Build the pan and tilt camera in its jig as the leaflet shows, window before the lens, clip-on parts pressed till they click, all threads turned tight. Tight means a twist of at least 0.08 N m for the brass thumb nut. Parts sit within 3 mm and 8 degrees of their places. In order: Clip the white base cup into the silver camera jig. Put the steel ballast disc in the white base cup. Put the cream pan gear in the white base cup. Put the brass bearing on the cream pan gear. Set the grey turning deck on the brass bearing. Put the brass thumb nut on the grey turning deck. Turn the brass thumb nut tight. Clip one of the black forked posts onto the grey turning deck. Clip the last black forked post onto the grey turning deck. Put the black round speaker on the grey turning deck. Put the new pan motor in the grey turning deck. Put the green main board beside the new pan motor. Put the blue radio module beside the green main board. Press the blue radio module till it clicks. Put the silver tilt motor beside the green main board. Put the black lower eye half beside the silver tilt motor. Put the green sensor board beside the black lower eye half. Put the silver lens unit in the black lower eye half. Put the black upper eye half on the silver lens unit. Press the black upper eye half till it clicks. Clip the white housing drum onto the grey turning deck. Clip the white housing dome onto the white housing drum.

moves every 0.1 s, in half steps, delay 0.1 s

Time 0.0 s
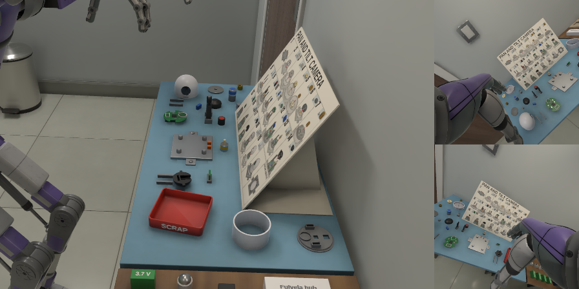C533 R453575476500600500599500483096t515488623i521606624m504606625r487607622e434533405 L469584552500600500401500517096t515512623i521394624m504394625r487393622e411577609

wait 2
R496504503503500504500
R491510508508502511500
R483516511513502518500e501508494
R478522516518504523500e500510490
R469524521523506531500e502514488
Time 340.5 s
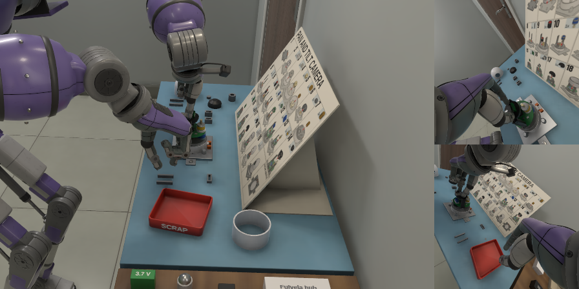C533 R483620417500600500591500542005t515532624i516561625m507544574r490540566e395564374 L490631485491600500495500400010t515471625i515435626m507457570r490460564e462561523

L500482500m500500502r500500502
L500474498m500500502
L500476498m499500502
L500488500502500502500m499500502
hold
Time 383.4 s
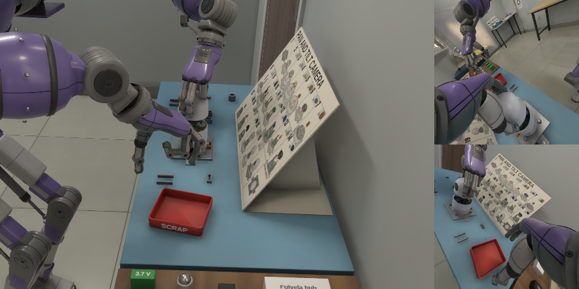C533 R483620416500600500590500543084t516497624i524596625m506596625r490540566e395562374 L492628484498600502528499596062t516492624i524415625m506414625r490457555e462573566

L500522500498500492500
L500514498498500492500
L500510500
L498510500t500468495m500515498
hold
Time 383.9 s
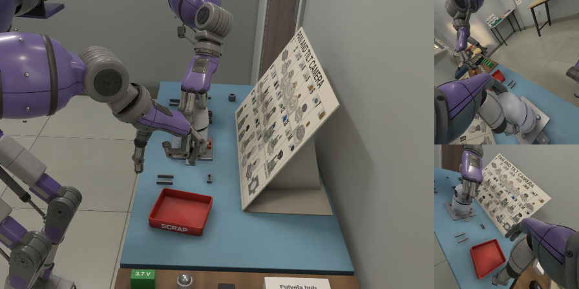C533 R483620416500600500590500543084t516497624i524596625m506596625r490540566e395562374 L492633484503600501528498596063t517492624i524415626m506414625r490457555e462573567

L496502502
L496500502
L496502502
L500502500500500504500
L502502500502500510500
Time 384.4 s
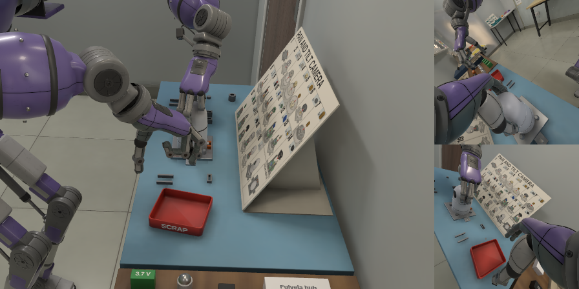C533 R483620416500600500590500543084t516497624i524596625m506596625r490540566e395562374 L491634484503600501528499596063t515492624i525415626m506414625r490457555e462573567

L504502498
L504502498502500504500
Lt503468495i498516498m500516497
L502502500
hold
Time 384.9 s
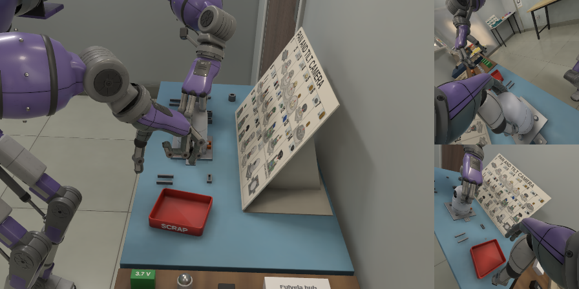C533 R483620416500600500590500543084t516497624i524596625m506596625r490540566e395562374 L492634484498600502528499596063t515492624i524415625m506414625r490457555e462574565

hold
L502506500
L502510500
L500514500
L500518500
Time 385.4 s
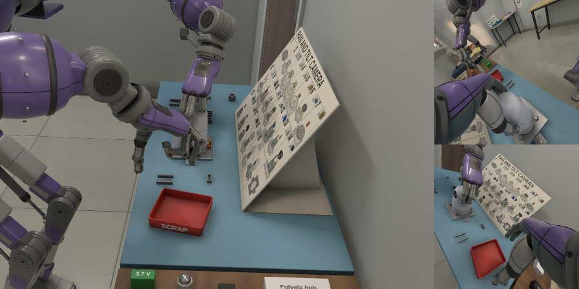C533 R482620416500600500590500543084t516497624i524596625m506596625r490540566e395562374 L492634484498600502528499596063t516492624i524415625m506414625r490457555e462575565

L502522500
L502524502
L502524502
hold
hold
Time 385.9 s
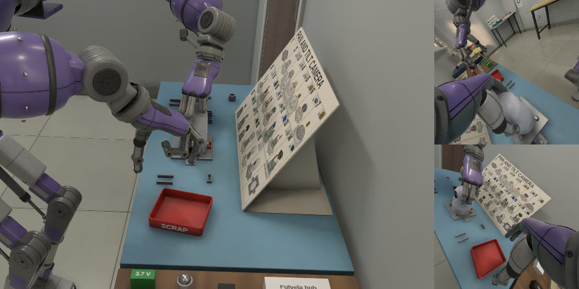C533 R482620416500600500590500543084t516497624i524596625m506596625r490540566e395562374 L492635484498600501528499596063t516493624i525415625m507415625r490457555e462575565

L500524502
L500528502
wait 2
L500514504t500475498i499511500m500511499
L500502504t500491500i499504500m500504500
L500500502t500501500i500499500m500499500
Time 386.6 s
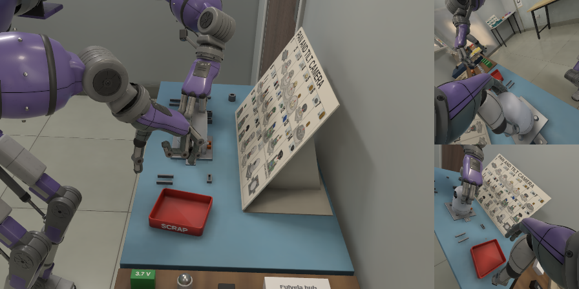C533 R482620416500600500590500543084t516497624i524596625m506596625r490540566e395562374 L492635484498600502528499596064t516494624i525415625m506415625r490457555e462575565

Lt500501500
Lt500502500i500499500m500499500
L500500502t500502500i500498500m500499500
L502494502t500505500i500494500m500495500r500501502e500488500
L502482500t500508500i499490500m500489500r500501505
L500462498t500506500i499493500r500502507
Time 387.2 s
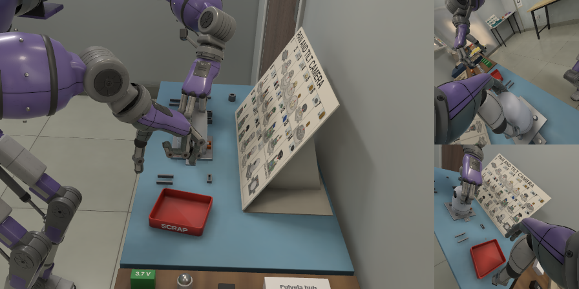C533 R483620416500600500590500543084t516497624i524596625m506596625r490540566e395562374 L492634484498600502528499596075t516499624i525409625m506409625r490458557e462573565

L498444500t499502500m500497500r500502506
L498426510500496500500r500501505
L496422522500490500500e488458528
L494448546500478500500t500499500r500500502e476466556
L490480570500468500500e464478580
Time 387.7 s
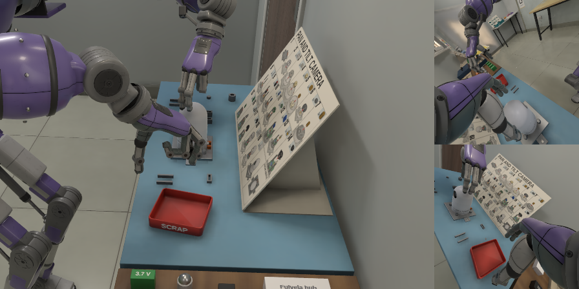C533 R483620416500600500590500543084t516497624i524596625m506596625r490540566e395562374 L491618487498600502523499597084t515503624i524404625m506404625r490460565e460565572

L488498584500462500500e452488592
L486500584500462500500e446492590
L486500584500462500500e442494584
L488498584500464500500
L488502584500464500500
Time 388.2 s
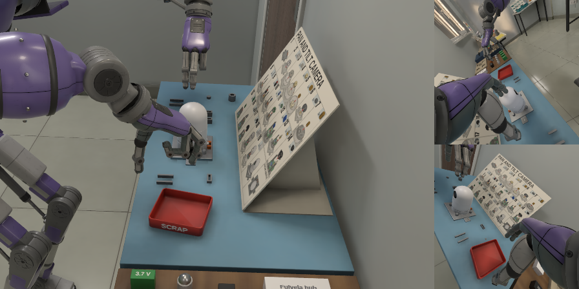C533 R483620416500600500590500543084t516497624i524596625m506596625r490540566e395562374 L488617506498600501493499600083t515502624i524404625m506404625r490460566e449563590

L488502584500462500500
L488500584500460500500
L486500584500462500500
L488500584500464500500
L488500584502462500500
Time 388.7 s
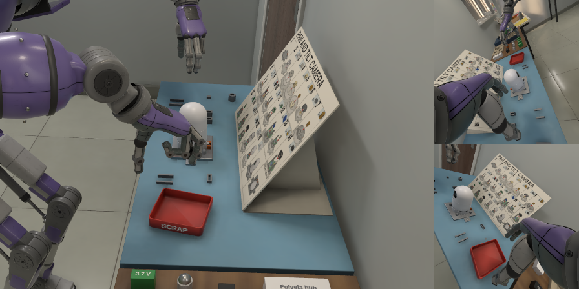C533 R483620416500600500590500543084t516497624i524596625m506596625r490540566e395562374 L485617528498600500460499592083t515502624i524404625m506404625r490460566e431566607

L488500584502462500500
L488500580500464500500
L490502564500470498500
L492506548502478500500
L496514528502488500500
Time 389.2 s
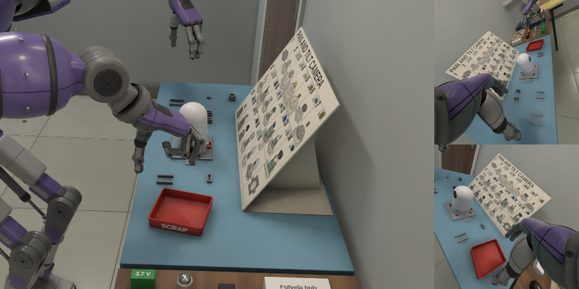C533 R483620416500600500590500543084t516497624i524596625m506596625r490540566e395562374 L482617548499600499433500574083t515502624i524404625m506404625r490460566e412572617

L500518512
L500514502
hold
hold
hold
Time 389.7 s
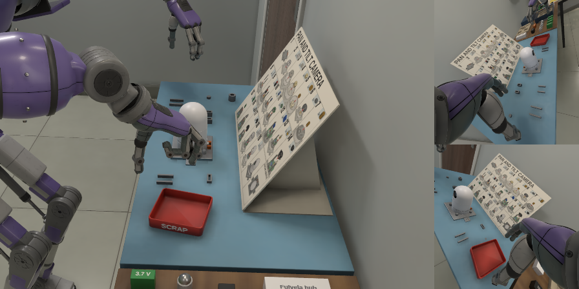C533 R483620416500600500590500543084t516497624i524596625m506596625r490540566e395562374 L481620552499600500429499571083t515502624i524404625m506404625r490460566e409573618

hold
hold
hold
hold
hold
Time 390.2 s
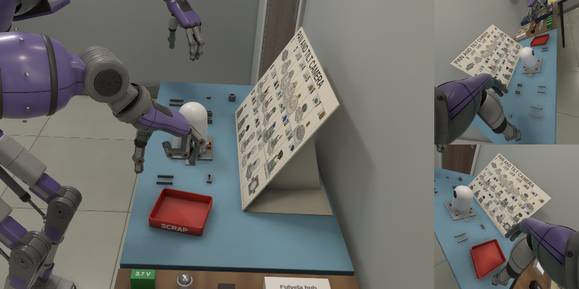C533 R483620416500600500590500543084t516497624i524596625m506596625r490540566e395562374 L481620552499600500429499571083t515502624i524404625m506404625r490460566e409573618

hold
hold
hold
hold
hold
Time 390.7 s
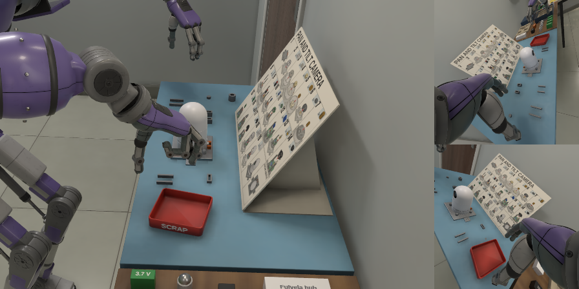C533 R483620416500600500590500543084t516497624i524596625m506596625r490540566e395562374 L481620552499600500429499571083t515502624i524404625m506404625r490460566e409573618

done
